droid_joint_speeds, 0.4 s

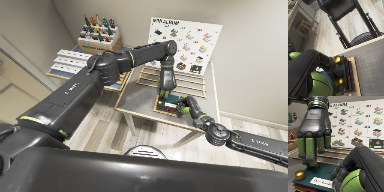R joints 28 70 -78 136 -39 -43 138, 378 -135 63, 38 65 -66, 91 -17 37, 0, tips 21 44 80, 17 50 125, 6 44 74, -10 40 66, -22 39 60. L joints 81 -7 -90 47 116 -101 -115, 431 -64 73, 0 1 -100, 99 15 0, 15, tips 18 -32 124, 24 -63 125, 6 -62 124, -10 -43 56, -22 -42 51. Torso joints 392. Base. Head 5 57. Camera 91 4 548, 55 5 -83, 9 -100 0

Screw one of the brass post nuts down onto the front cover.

[0.00, 0.00, 0.00, 0.00, 0.00, 0.00, 0.00, 1.00, 0.000, 0.000, 0.000, 0.000, 0.003, 0.002, 0.000, 0.000, 0.000, 0.000, 0.000, 0.000, 0.000, 0.000, 0.000, 0.00, 0.00, 0.00, 0.01, 0.00, 0.00, 0.00, 0.69, -0.004, 0.019, 0.001, 0.000, -0.014, 0.000, 0.000, -0.013, 0.001, 0.000, 0.006, 0.013, 0.000, 0.005, 0.013, 0.000, 0.000, 0.000, 0.000, 0.00, 0.00]
